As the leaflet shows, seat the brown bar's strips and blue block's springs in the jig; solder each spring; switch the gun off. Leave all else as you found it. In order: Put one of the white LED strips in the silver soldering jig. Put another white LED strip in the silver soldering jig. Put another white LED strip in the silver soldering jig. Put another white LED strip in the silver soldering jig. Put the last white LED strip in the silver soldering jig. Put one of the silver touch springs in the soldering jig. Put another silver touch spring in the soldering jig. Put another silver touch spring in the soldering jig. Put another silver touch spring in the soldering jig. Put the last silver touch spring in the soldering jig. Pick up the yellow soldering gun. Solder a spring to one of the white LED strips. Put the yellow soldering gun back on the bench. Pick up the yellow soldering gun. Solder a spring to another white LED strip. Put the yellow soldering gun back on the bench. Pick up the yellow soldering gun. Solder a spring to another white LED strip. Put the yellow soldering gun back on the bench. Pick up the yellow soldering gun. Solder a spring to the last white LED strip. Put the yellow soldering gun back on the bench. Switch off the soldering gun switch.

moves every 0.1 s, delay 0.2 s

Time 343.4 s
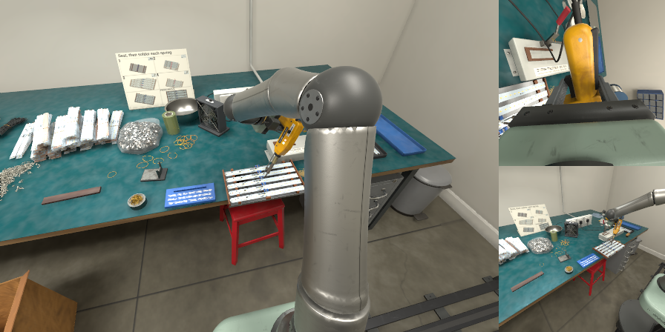C545 R536605412573550547555417503057e531536313

hold
hold
hold
hold
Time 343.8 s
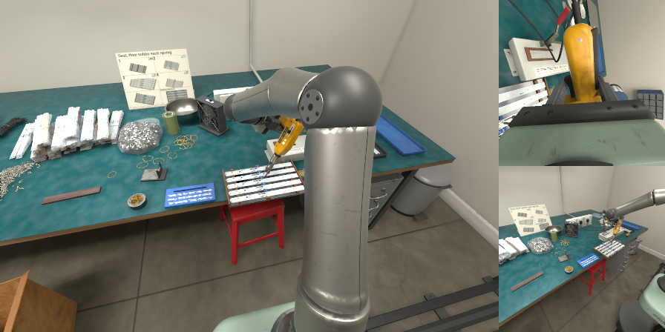C545 R536605412573550547555417503057e531536313

hold
hold
hold
hold
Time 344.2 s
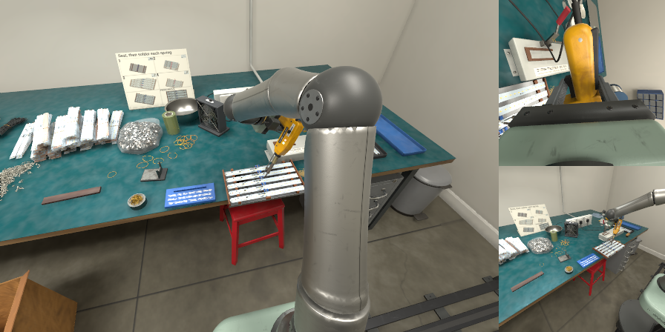C545 R536605412573550547555417503057e531536313

hold
hold
hold
R496492500
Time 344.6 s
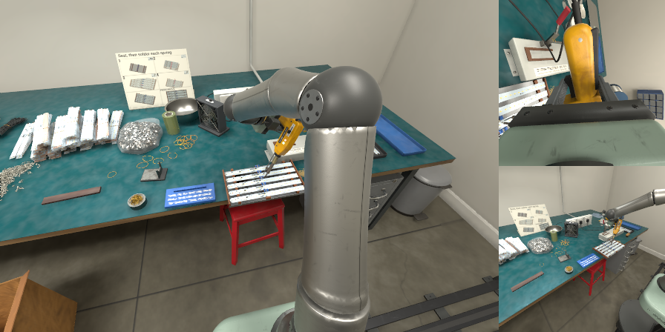C545 R536605412573550547555417503057e531536313

R490485500500500501500
R479480502499501504500
R470480504497503508500
R461492506495505515500
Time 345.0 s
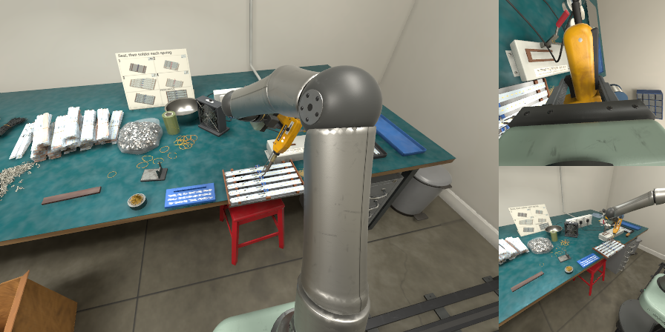C545 R534602412573550547556417503057e530535312

R455507507494506520500
R454517507493507520500e494521527
R452522505493508521500e494524529
R451527504493508521500
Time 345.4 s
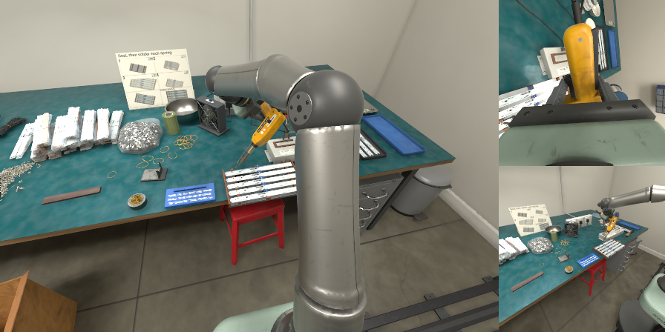C545 R517599415563568538573431504057e527539317

R449531502493508521500
R449536500493508520500
R450539498494507519500
R450541497494507519500
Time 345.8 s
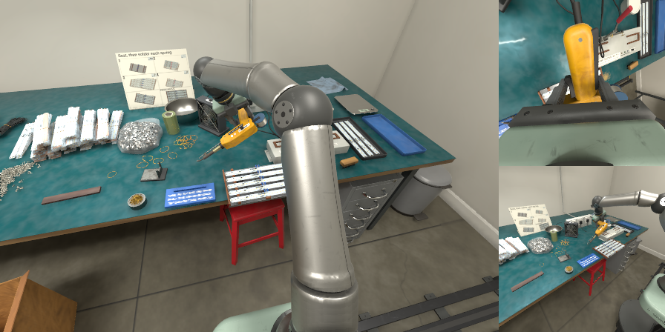C545 R495611416541589522591458500057e523550330

R451541496494507518500e495526520
R452541496494506517500
R454541496494506517500
R459540496494506515500
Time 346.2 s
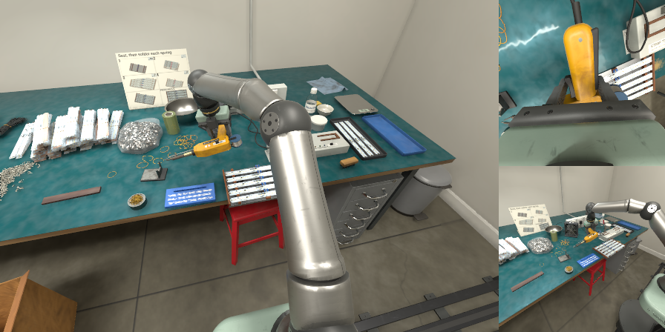C545 R473629415516598509599485492057e519562339

R467538497495505512500
R481533498497502507500
R493528499
R499520499500500501500
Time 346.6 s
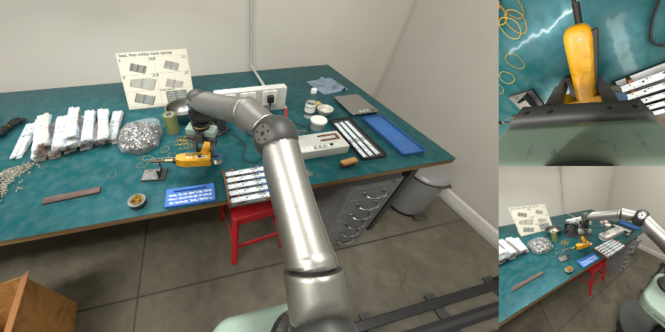C545 R455646414494600500598506483057e515574345

R500512500
R501508500
R500508500
hold
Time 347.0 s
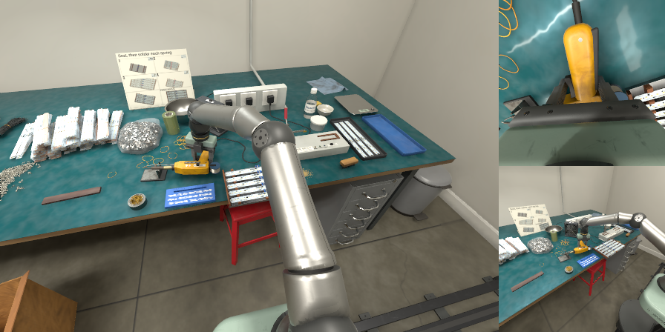C545 R453656414492600499598508483057e515578347

hold
hold
hold
hold
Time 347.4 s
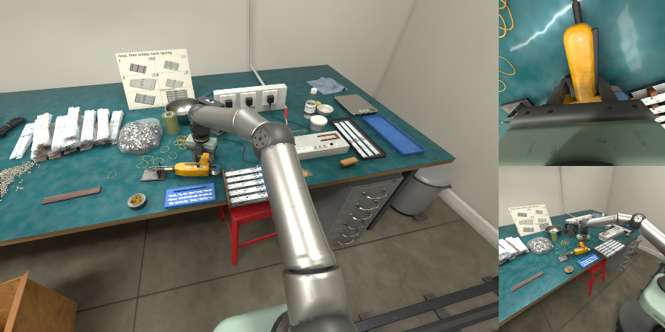C545 R453658414492600499598508483057e515578347

R499501500500500500510
R498500500500500500506
R497500500500500500506
hold
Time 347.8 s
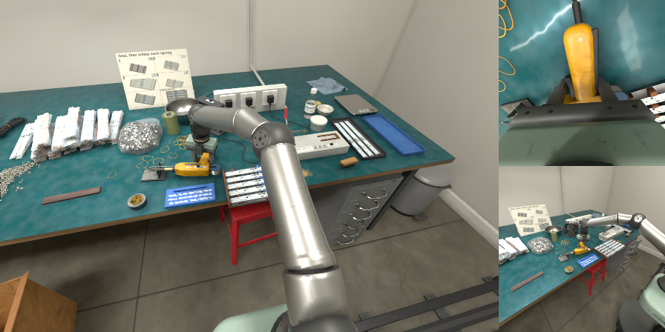C545 R452658414491600499598508483065e515579348

R499500500
hold
hold
R501500500
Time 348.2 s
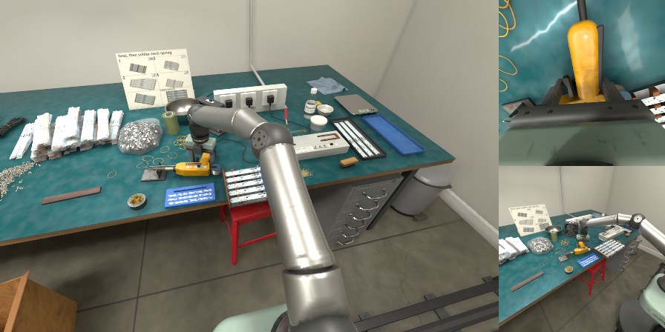C545 R452658414491600499598509483071e514579348

R502500500500500500492
R502500500
R502500499
R503500499500500500490
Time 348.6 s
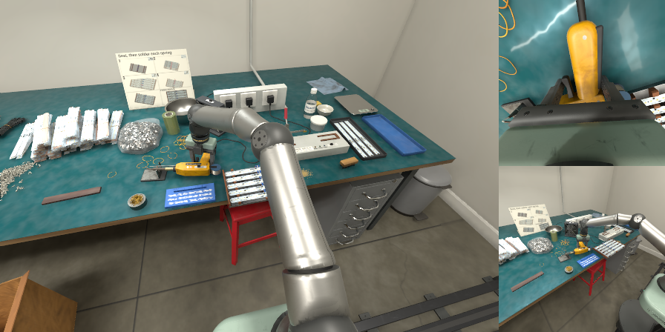C545 R452658414491600499598508483064e515579348

R502500500500500500490
R500500500500500500490
R500500500500500500490
R500500500500500500490
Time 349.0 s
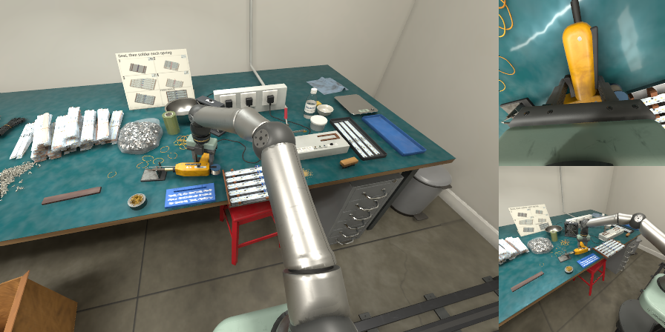C545 R453658413491600499598509483057e515578347

hold
hold
hold
hold
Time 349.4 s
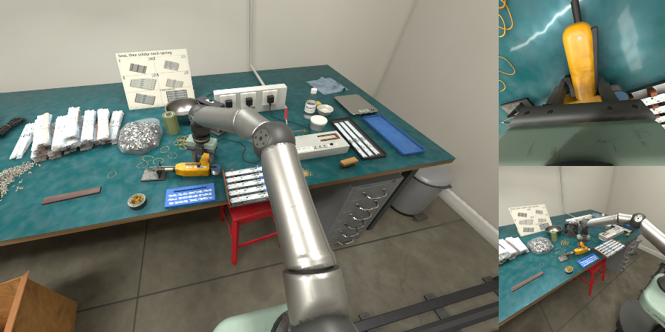C545 R453658414491600499598509483057e515578347

hold
hold
hold
R500494500e502500500
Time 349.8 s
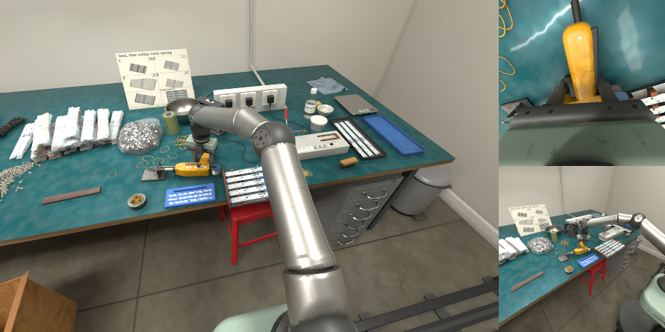C545 R453658413491600499598509483057e515578347

R500486500e502497499
R502475501500500499500e500492496
R505466501500499498500e500488494
R518460503503497494500
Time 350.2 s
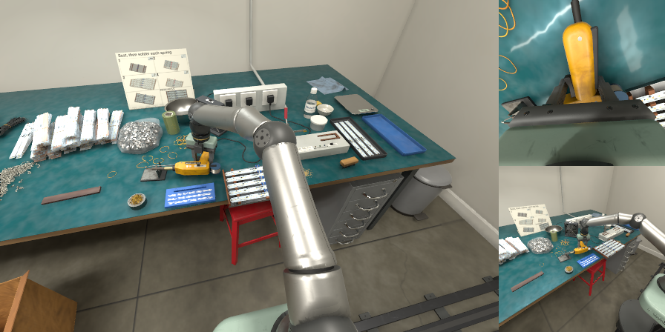C545 R453656413491600499598508483057e516577347

R533457506506496489500
R543456508506495485500
R547457508506493483500
R548458508507493482500
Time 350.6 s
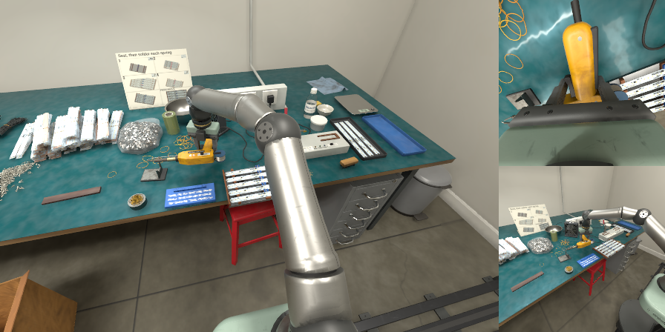C545 R461639415501600504599499487057e517569343

R549457508507493482500
R549458508506493481500e507481486
R551460507507493479500e509481485
R552463506508492478500
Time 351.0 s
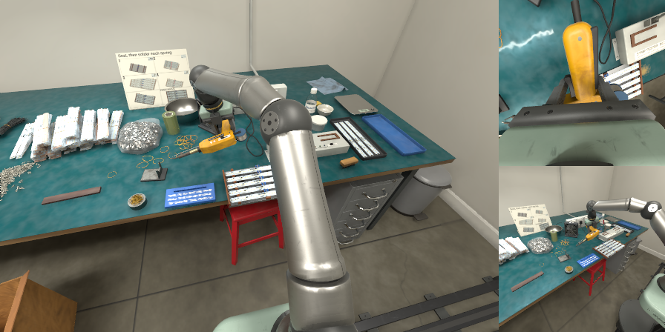C545 R483620419526595515596474496057e519558336

R551466503508492478500
R548473501508492478500
R547479499507492478500
R547486498507492478500
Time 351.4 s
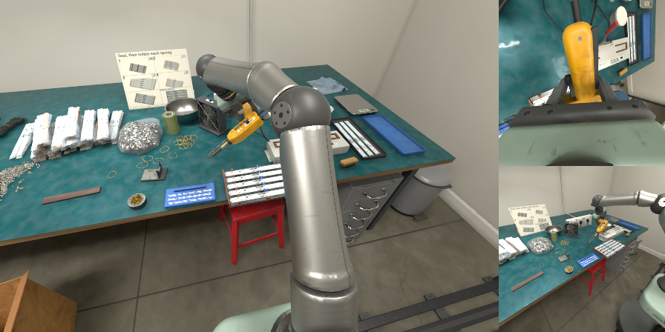C545 R505604421552580530583445502057e523548328

R546493498507493480500
R537507498504496486500e510493492
R526520498501499493500
R514522500
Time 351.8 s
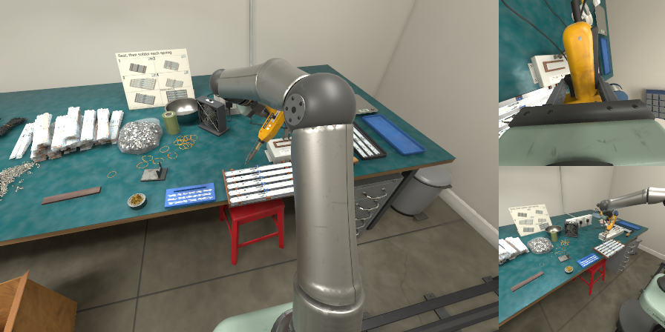C545 R526597421570555545561420503057e527540318

R505515500
R501508499500500500500
hold
hold
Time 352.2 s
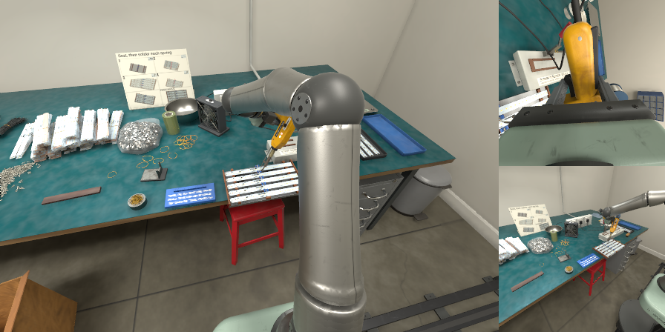C545 R534605420573550546556417503057e529540319

hold
R500499500
hold
hold
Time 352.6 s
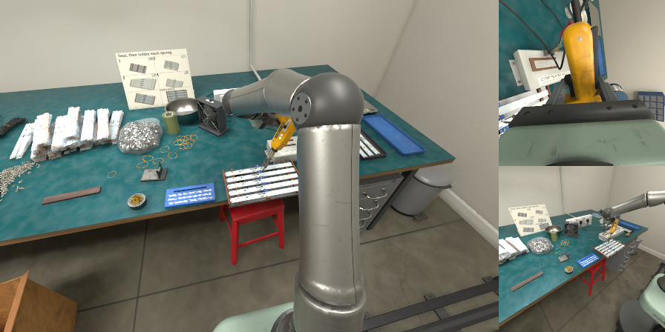C545 R534606420573550547556417503057e529540319

hold
hold
hold
hold
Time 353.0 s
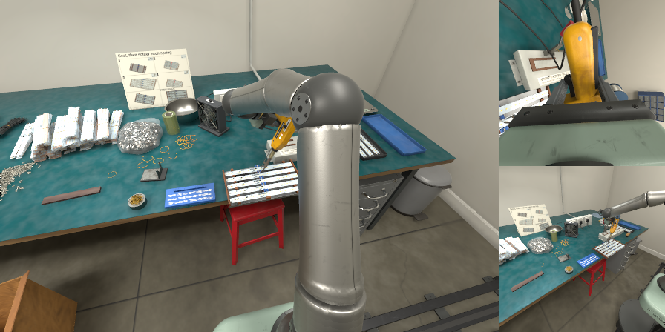C545 R534606420573550547556417503057e529540319

hold
hold
R500502499
R500504499
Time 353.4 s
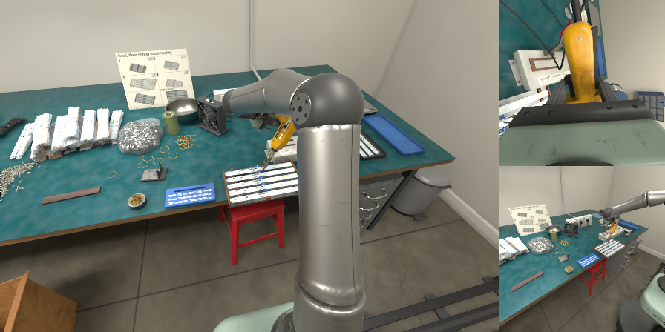C545 R534606420573550547556417503057e529540319

R500503499
hold
hold
hold
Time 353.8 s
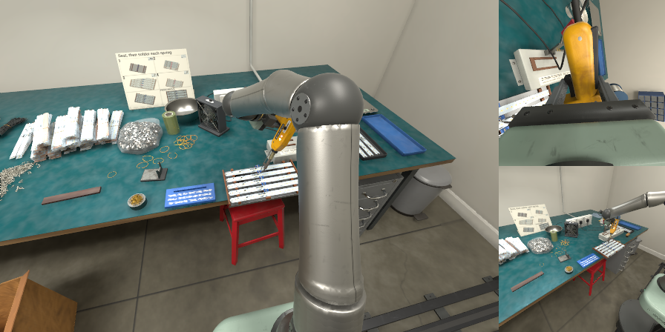C545 R534607420573550547556417503057e529541319

hold
hold
R500500500
R500501500
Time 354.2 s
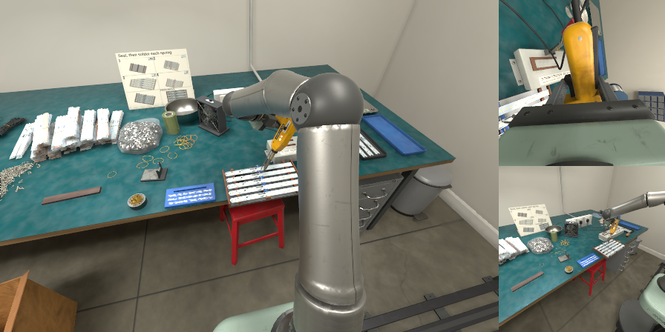C545 R534607420573550547556417503057e529540319

R500502500
hold
hold
hold
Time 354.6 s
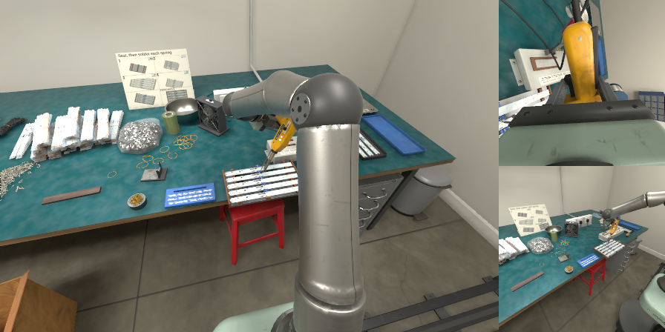C545 R534608420573550547556417503057e529541319

hold
hold
hold
hold
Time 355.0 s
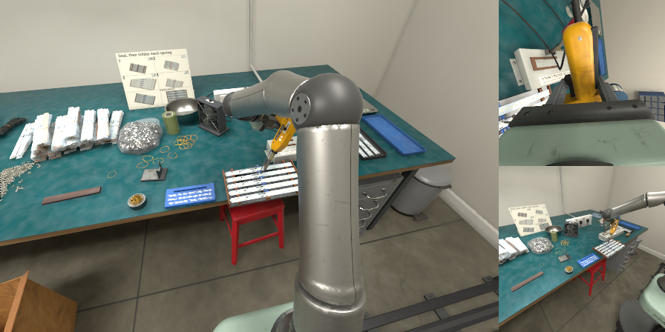C545 R534608420573551547556417503057e529541319

hold
hold
hold
hold
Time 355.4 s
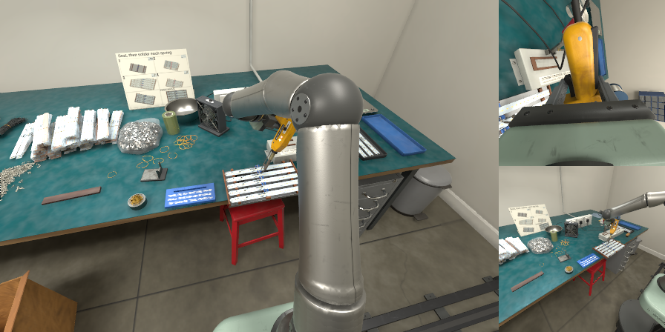C545 R534608420573551547556417503057e529541319

hold
hold
hold
hold
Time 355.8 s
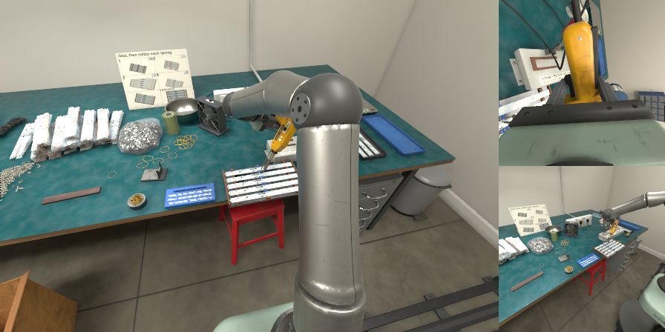C545 R534608420573551547556417503057e529541319

hold
hold
hold
hold
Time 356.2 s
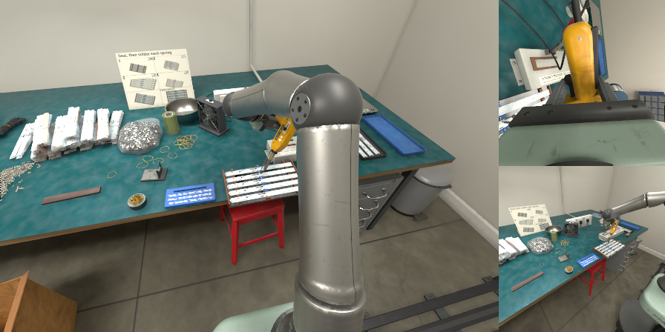C545 R534608420573551547556417503057e529541319

hold
hold
hold
hold
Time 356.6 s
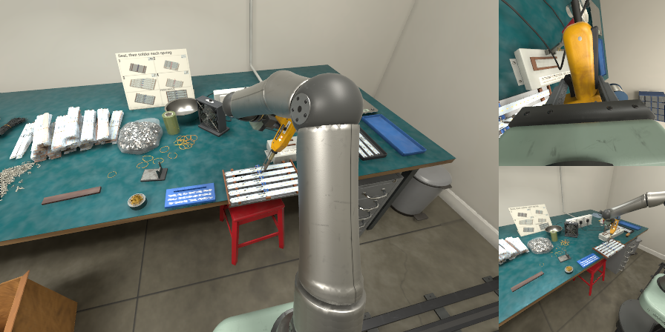C545 R534608420573551547556417503057e529541319

hold
hold
R500498500
R500496500
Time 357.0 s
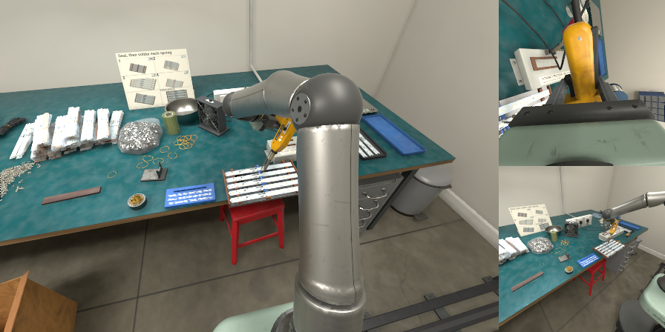C545 R534608420573551547556417503057e529541319

R500493500
R500491500
R500493500
hold
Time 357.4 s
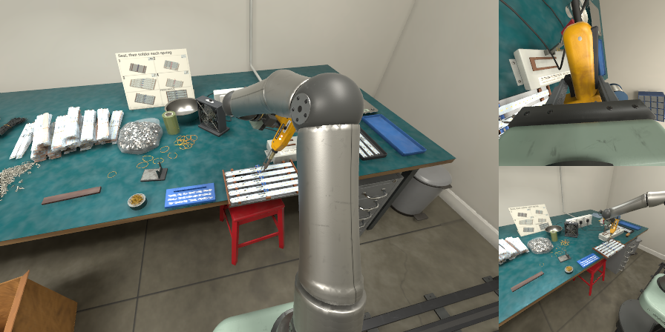C545 R534607420573550547556417503057e529540319

hold
hold
hold
hold
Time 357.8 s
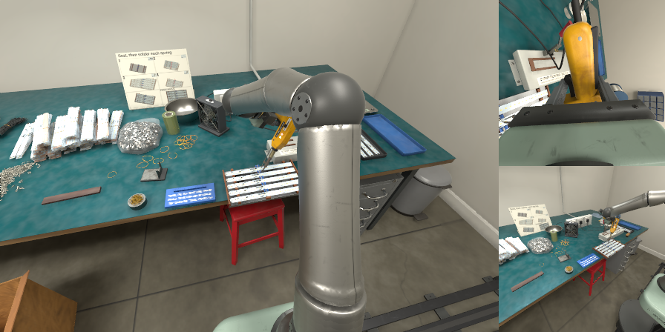C545 R534605420573550547556417503057e529540318

hold
hold
R496493500
R491485500
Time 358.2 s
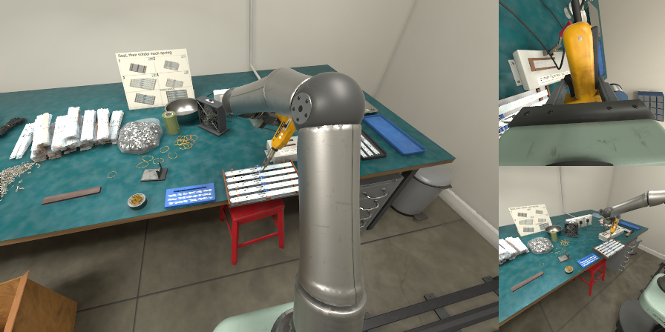C545 R534605420573550547556417503057e529540318

R480480500499501504500
R469480501498503509500
R461492501496505515500
R456507502494506519500
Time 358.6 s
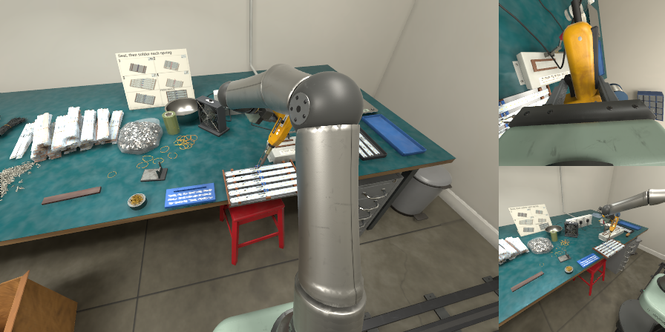C545 R529600420572553546558419504057e528540318

R455517502493507521500e494520523
R453522500493508521500
R454527499493508521500
R450532497493508521500
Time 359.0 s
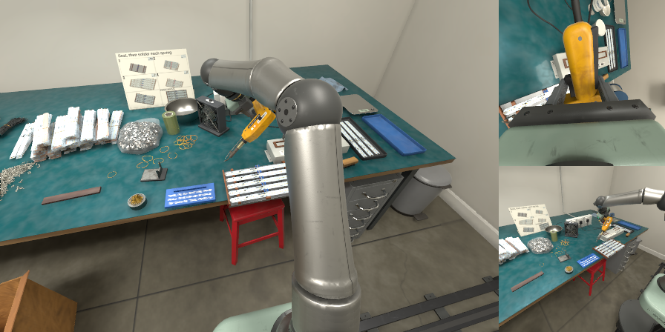C545 R510601421557575534578438503057e524546325

R450536495493508520500
R451538493493507519500
R452539493494506518500e497522517
R452541492494506518500
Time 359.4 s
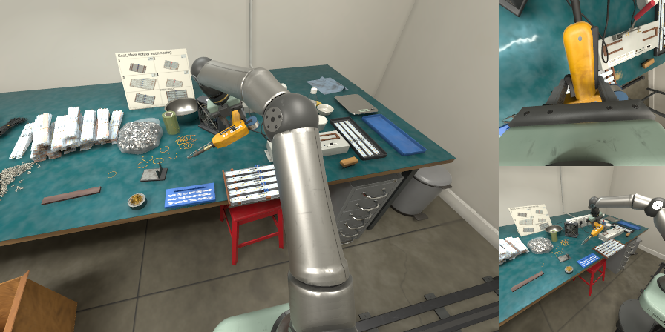C545 R488615419534592518594466497057e520556334

R453541492494507517500
R455540492494507516500
R460539493494505515500
R469538495495504512500
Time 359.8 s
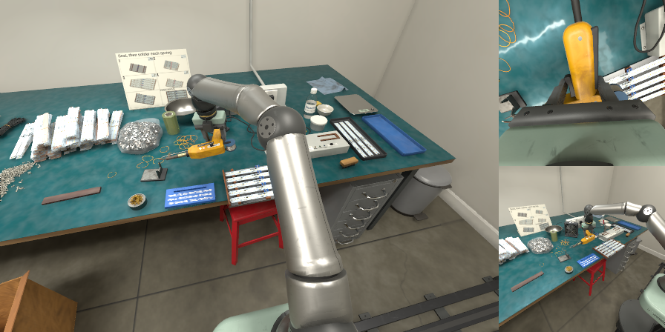C545 R467634416509599507599492489057e517566341

R482533497497503507500
R494527498
R499519499
R500513500
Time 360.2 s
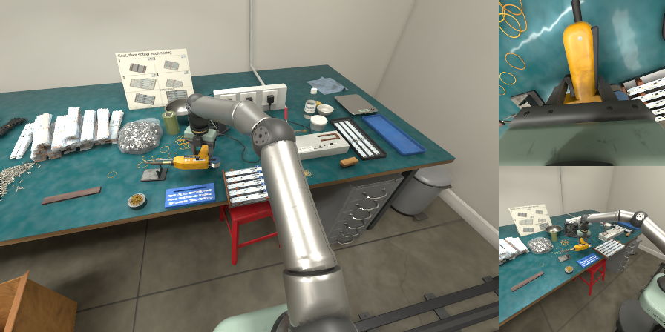C545 R453650414492600499598507483057e515576346

R501508500
R501506500
R500504500
hold
